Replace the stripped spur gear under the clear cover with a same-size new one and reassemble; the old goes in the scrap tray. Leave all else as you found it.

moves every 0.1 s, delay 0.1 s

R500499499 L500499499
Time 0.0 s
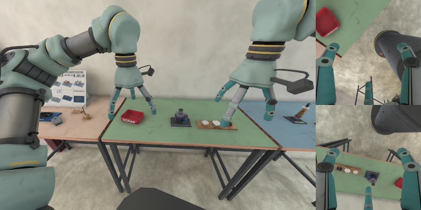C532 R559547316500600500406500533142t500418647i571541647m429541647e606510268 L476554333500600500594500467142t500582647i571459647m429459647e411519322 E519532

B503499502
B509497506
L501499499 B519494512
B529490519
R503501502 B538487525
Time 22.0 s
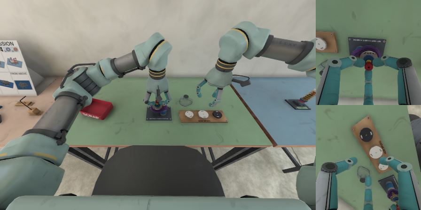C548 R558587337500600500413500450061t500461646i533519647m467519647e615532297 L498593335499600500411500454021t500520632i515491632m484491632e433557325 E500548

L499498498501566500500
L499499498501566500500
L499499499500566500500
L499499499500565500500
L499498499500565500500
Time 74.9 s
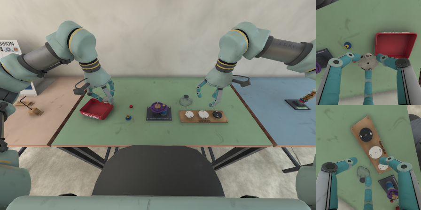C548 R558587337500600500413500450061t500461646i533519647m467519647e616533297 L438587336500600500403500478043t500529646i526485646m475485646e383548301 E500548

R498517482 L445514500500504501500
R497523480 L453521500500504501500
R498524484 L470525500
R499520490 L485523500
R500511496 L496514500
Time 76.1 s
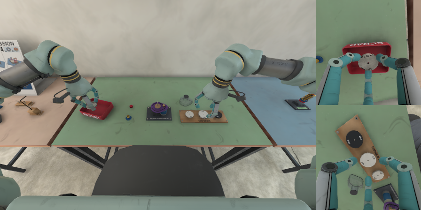C548 R557598330500600500413500450061t500461646i533519647m467519647e619540296 L416598337500600500402500483043t500529646i526485646m475485646e369552286 E500548

hold
hold
R501507499 L501506499500501500500
R501515499 L501513500
R501520499 L500519500
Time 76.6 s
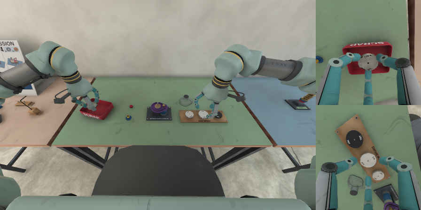C548 R557599330500600500413500450061t500461646i533519647m467519647e619541296 L416600337500600500401500483043t500529646i526485646m475485646e370553286 E500548

R501519499 L500518500
R500515499 L500516499
R500511498 L501513498
R500506499
L500502498
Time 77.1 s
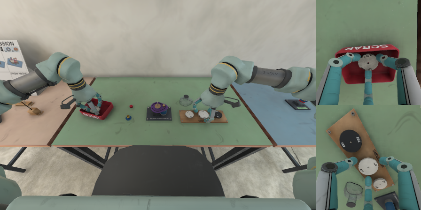C548 R557607330500600500413500450061t500461646i533519647m467519647e619545296 L417608337500600500401500484043t500529646i526485646m475485646e369557286 E500548

L500499499
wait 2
Rt500505500i495497500m505498500 L501497499t500492497i490506497m510505497
L500496499t500501500i499500500m501500500
Rt500505500i495497500m505497500 L500494499t500502500i501499500m499499500
Rt500505500i495497500m504497500 L500493499t500502500i502499500m498499500
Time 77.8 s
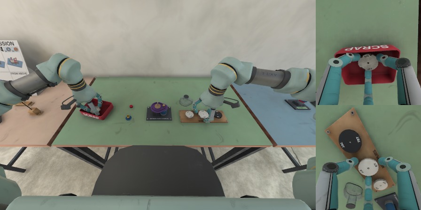C548 R557608330500600500413500450054t500465646i530517647m470518647e619546296 L416608337500600500401500484044t500530646i527485647m475485646e369558285 E500548

Rt500505500i495497500m504497500 L501492499t500503500i503499500m497498500
Rt500505500i495497500m505497500 L501491499t500505500i504498500m495497500
Rt500503499i495497498m505497498 L501489499
Rt500510496i485492493m514492494 L500485499
Rt500518493i477487488m523487489 L501474499i501499500
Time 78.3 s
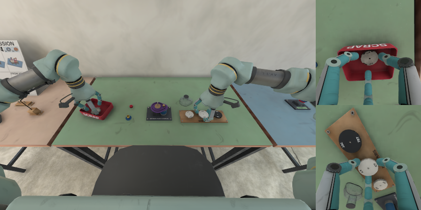C548 R557608330500600500413500450045t500469647i526515647m473515647e619546296 L417605337500600500401500483055t500536647i531483647m470482646e369556286 E500548

R500498499t500520492i475486487m524486488 L504465498501502500500m499500500
R501494499 L516460494501505500500
R500487499 L529464489500509500500
R499477499500499500500m524486488 L540473485500511500500
R496469499500497500500 L543483484500510500500
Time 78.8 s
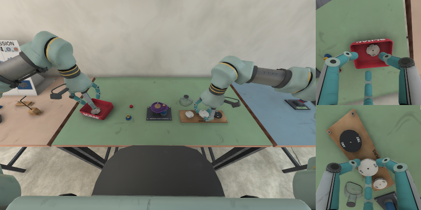C548 R558606330500600500413500450042t500471646i525514646m474515646e619545296 L421590336500600501401500489058t500537647i532482647m468482646e372549289 E500548

R484464501500494500500 L536491486500508500500
R470463502500492500500 L526495490
R455469503500489500500 L513497494
R447476503500487500500 L505498497499501499500
R444483503500486500500
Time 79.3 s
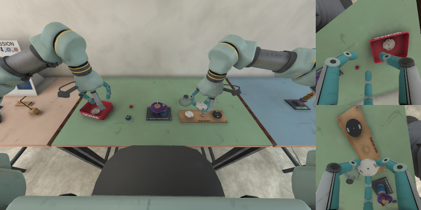C548 R548591331500600500418500442042t500471646i525514646m474515646e611536302 L436586331499600501400499500058t500537647i532482647m468482646e377546296 E500548

R444484504500486500500 L500499499
R444484504500486500500
R444483504500486500500
R444483504500486501500
R445485503500487501500
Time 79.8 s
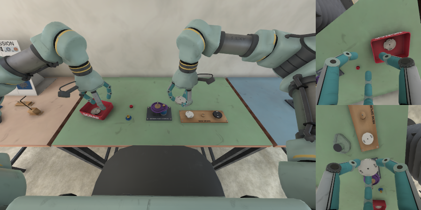C548 R522584333501600499434500425042t500471646i525514646m474515646e589529314 L436586330500600500400500501058t500537647i532482647m468482646e378546296 E500548

R448494503501488501500
R455504503501490500500
R471514502501493500500
R487517500500495501500
R498513499
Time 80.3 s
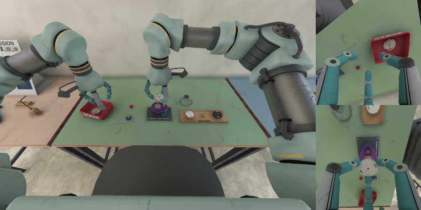C548 R500583335501600500448500415042t500471646i525514646m474515646e568527320 L436586330500600500400500501058t500537647i532482647m468482646e378546296 E500548

hold
hold
hold
hold
hold
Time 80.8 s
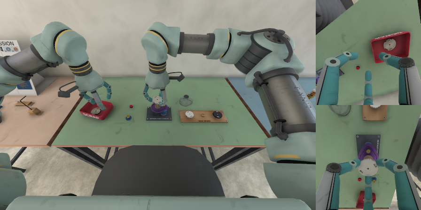C548 R499587335500600500450500413042t500471646i525514646m474515646e568530321 L436586330500600500400500501058t500537647i532482647m468482646e378546296 E500548

hold
R503498499
hold
hold
R501499499
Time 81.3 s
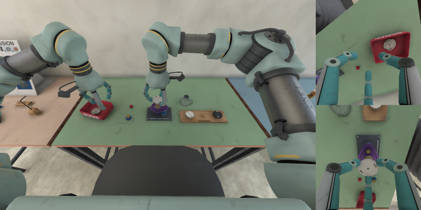C548 R499586335500600500450500413042t500471646i525514646m474515646e568530320 L436586330500600500400500501058t500537647i532482647m468482646e378546296 E500548

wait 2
Ri476488489 Lt500502501i502499501m498499501
Lt500513503i511493503m488493503
Lt500527503i525485503m475485503
Lt500538500i533481500m467481500
Li528484497m472484497
Lt500518497
Lt500509497
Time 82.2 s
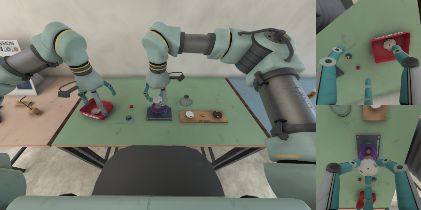C548 R499587335500600500450500413042t500471646i525514646m474515646e568530320 L436586330500600500400500501133t500575649i564463649m436463649e378546296 E500548

hold
Lt500501499
Lt500487500i493504499m507504500
R502501498 Lt500486500i490506499m510506499
R502502498 Lt500489499i491505499m509506499
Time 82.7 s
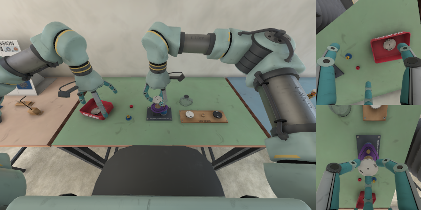C548 R499587335500600500450500413042t500471646i525514646m474515646e568530320 L436586330500600500400500501142t500579647i569460647m431460647e378546296 E500548

R502503498 Lt500493499i491505499m509505499
R501502499 Lt500495500i490506500m510506500
R501502499 Lt500495500i490506500m511506500
Lt500495500i489506500m511506500
R501501499 Lt500493500i489506500m511506500
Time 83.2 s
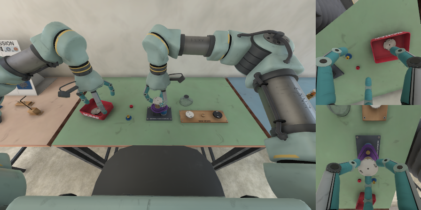C548 R500588335500600500450500413042t500471646i525514646m474515646e568531321 L436586330500600500400500501107t500564646i552470647m448470646e378546296 E500548

R501501499 Lt500492500i489506500m511506500
R501501499i477487489m525487488 Lt500492500i489506496m511506496
R501502499 Lt500491500i490506492m510506492
R501504499 Lt500491500i489506488m511507487
R501505499 Lt500490499i490506490m510506490
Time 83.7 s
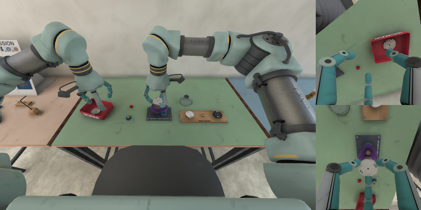C548 R499589335500600500450500413042t500471646i525514646m474515646e569531321 L436586330500600500400500501073t500552646i535479643m465479643e378546296 E500548

R501505499 Lt500488493i491505494m509505494
R501505499 Lt500488489i497502497m503502498
R501506499 Lt500488488i497502499m503502499
R501506499 Lt500490493
R501505499 Lt500495500i497502499m503502499
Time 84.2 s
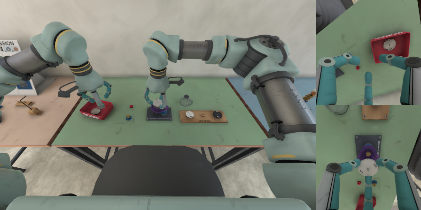C548 R499592335500600500450500413042t500471646i525514646m474515646e568533321 L436586330500600500400500501044t500534636i525486633m476486633e378546296 E500548

R501505499 Lt500499503i492505496m508505496
R501505499 Lt500503501i500500501m500500501
R501506499 Lt500500497i502499501m498499501
R501505499 Lt500495496i502499501m498499501
R501504499 Lt500496498i502499501m498499501
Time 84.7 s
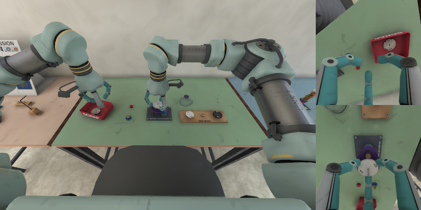C548 R499595335500600500450500413042t500471646i525514646m474515646e569535322 L436586330500600500400500501037t500530635i521488632m479488632e378546296 E500548

hold
hold
hold
Rt500514495i481491493m519489492
Rt500505499i493497498m507496498
R501496499t500499500i501500500m499500500
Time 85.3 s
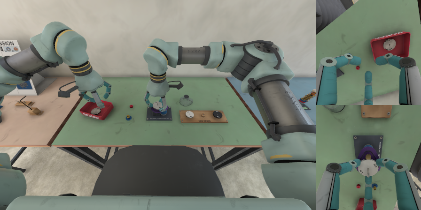C548 R499596335500600500450500413043t500471646i525514646m474515646e569536322 L436586330500600500400500501037t500527633i523487633m477487633e378546296 E500548

R501492499t500498500i502500500m498501500
R501482498t500497500i502501500m498501500
R503472499t500496500i503502500m497502500
R509460500t500495500i505503500m496502500
R519454502
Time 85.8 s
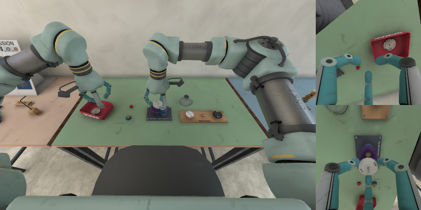C548 R500591335500600500450500413050t500467646i528516647m471517647e569533321 L436586330500600500400500501037t500527633i523487633m477487633e378546296 E500548

R535462505
R550476508 L502499499
R560488510 L509501498
R563493511 L517504498
R562493511 L528509496
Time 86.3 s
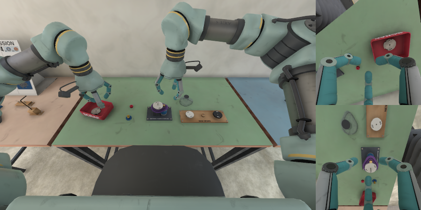C548 R516577338500600500450500414058t500463646i532518647m468519647e583523315 L437586330500600500400500501037t500527633i523487633m477487633e379546296 E500548

R561494511 L537513495
R561493510 L544516494
R561495510 L546519494
R557502509 L539524495
R549511509 L530529495
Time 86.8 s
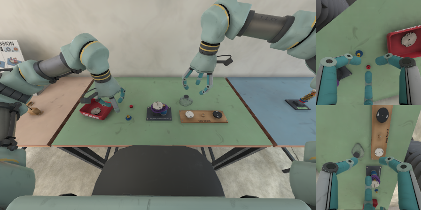C548 R544575343500600500450500413058t500463646i532518647m468519647e603523304 L453593329500600500400500501037t500527633i523487633m477487633e389552306 E500548

R532518505 L517527497
R516519502 L507521498
R504513499 L501511499
hold
R499500499
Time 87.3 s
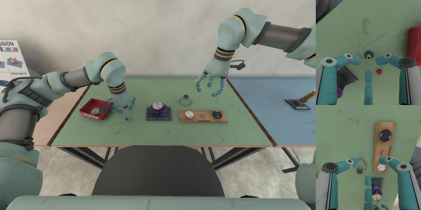C548 R558581346500600500450500413058t500463646i532518647m468519647e611527299 L461604328500600500400500501037t500527633i523487633m477487633e395560310 E500548

hold
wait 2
R499499499
R498499499 L499499499
hold
hold
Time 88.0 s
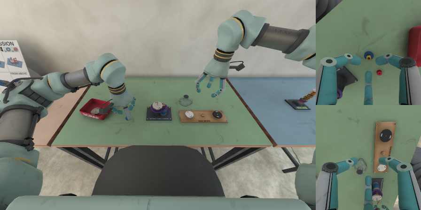C548 R558582346500600500450500413058t500463646i532518647m468519647e611527300 L461604328500600500400500501037t500527633i523487633m477487633e395560310 E500548

R499498499
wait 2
L500508499
L500516499
L500523499
L500522499
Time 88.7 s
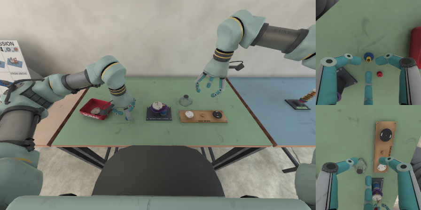C548 R557582346500600500450500413058t500463646i532518647m468519647e610527300 L461607328500600500400500501037t500527633i523487633m477487633e395562310 E500548

L500518499
L500513499
hold
hold
L499500499
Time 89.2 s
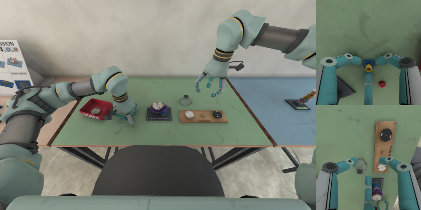C548 R557582346500600500450500413058t500463646i532518647m468519647e610527300 L461615328500600500400500501037t500527633i523487633m477487633e394567309 E500548

hold
Lm500499500
Lt500496500i496502500m504502500
Lt500495500
Li496502500m504503500
Lt500497500i496502500m504502500
Lt500497500i496502500m504502500
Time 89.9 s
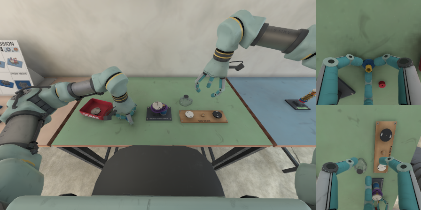C548 R557582346500600500450500413058t500463646i532518647m468519647e610527300 L461615328500600500400500501029t500522632i520489632m481489633e394567309 E500548

Lt500497500i496502500m504502500
Lt500500499i498501499m502501499
L500500499t500498498i496503497m505503497
L500499499
L500494499t500498499m504502498
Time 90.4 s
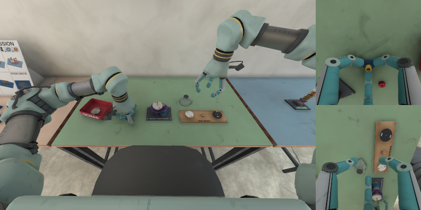C548 R557582346500600500450500413058t500463646i532518647m468519647e610527300 L461615328500600500400500501024t500521632i517490632m483491632e394567309 E500548

L500486499i496502498
L503473500t500497498i495503497m505502497
L507462500i494503497m506503497
L520457503t500496497i494504496m506503496
L533458505i493504496m507504496
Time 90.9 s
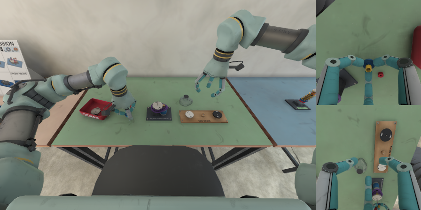C548 R557582346500600500450500413058t500463646i532518647m468519647e611527300 L463605328500600500400500501024t500521632i517490632m483491632e396562310 E500548

L544462508t500495497i493505495m508504495
L549466509t500494497i492505495m509504494
L551469509m510504494
L551471509t500493496i491506494m510505493
L549479508
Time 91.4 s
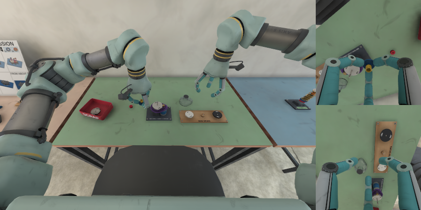C548 R557582346500600500450500413058t500463646i532518647m468519647e610527300 L483589332500600500400500501024t500521632i517490632m483491632e414550320 E500548

L544489508t500492496i490507493m512506492
L529504505t500492495i489507492
L514512503t500491495i489508492m513506491
L503512500
hold
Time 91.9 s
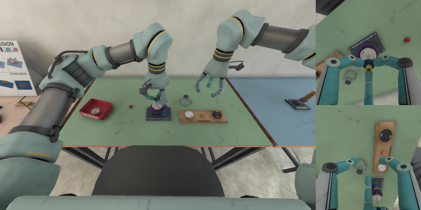C548 R557582346500600500450500413058t500463646i532518647m468519647e610527300 L498588335499600500400499501024t500521632i516490632m483491632e431546324 E500548

hold
hold
hold
L499500499
L499501498
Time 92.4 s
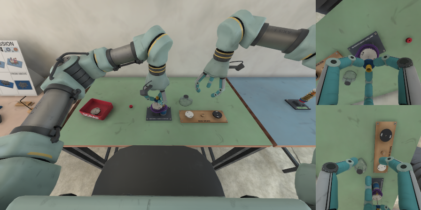C548 R557582346500600500450500413058t500463646i532518647m468519647e610527300 L498589335500600500400500501024t500521632i516490632m483491632e431547324 E500548

L499503498
L499503498
L499502498
L499501498
L499501499
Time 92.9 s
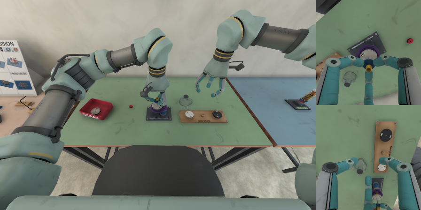C548 R557582346500600500450500413058t500463646i532518647m468519647e610527300 L498590335500600500400500501024t500521632i516490632m483491632e431548324 E500548

L499501499
L499501499
hold
L499502499
L499504498
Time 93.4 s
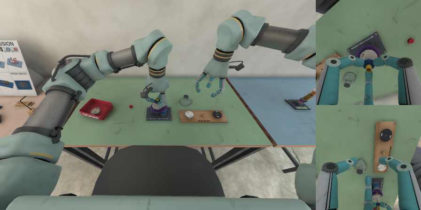C548 R557582346500600500450500413058t500463646i532518647m468519647e610527300 L498591335500600500400500501024t500521632i516490632m483491632e431549324 E500548

L499505498
L499505499
L499505499i490509492m514505491
L499505499
L499505498
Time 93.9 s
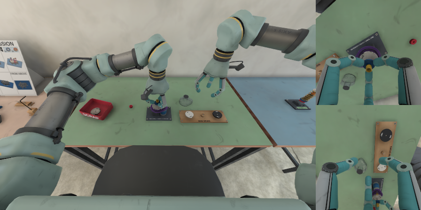C548 R557582346500600500450500413058t500463646i532518647m468519647e610527300 L499594335500600500400500501024t500521632i517490632m483491632e431551324 E500548

L499506498
L499506498
L499506499
L499504498
hold
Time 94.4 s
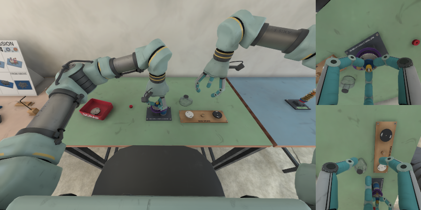C548 R557582346500600500450500413058t500463646i532518647m468519647e610527299 L499597335500600500400500501024t500521632i517490632m483491632e431553324 E500548

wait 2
L499499498500499500500t500495497i495505496m507503496
Lt500499500i499500500m501500500
L499497499t500502500i501499500m499499500
L499493499t500503500i503498500m497498500
L499485499t500503500
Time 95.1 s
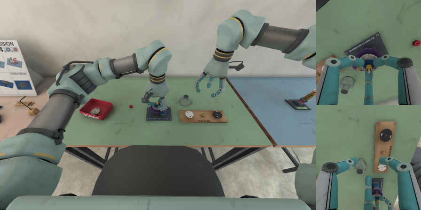C548 R557582346500600500450500413058t500463646i532518647m468519647e610527299 L498597335500600500400500500024t500521632i516490632m482491632e431554324 E500548

L498477499i503499500m497498500
L491469502500497500500
L482466504500493500500
L467480509500489500500m500499500
L456500512500486500500e463507492
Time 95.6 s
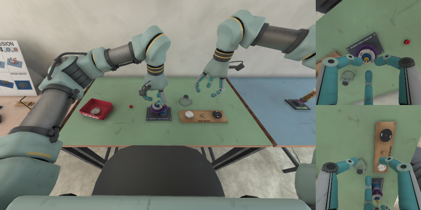C548 R557582346500600500450500413058t500463646i532518647m468519647e610527300 L496587336500600500400500496031t500524632i520489632m479489632e429546324 E500548

L449516514500484500500
L448521514500482500500
L449521514500482500500
L451522514500483500500i501499500
L458527512501485500500
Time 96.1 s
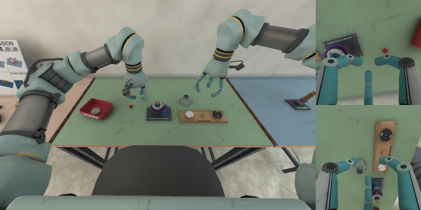C548 R557582346500600500450500413058t500463646i532518647m468519647e610527299 L475592342500600500404500471031t500524632i520489632m479488632e411551319 E500548

L467532509500487500500
L480530505500491500500
L490523502500494501500
L497512500
L500505499
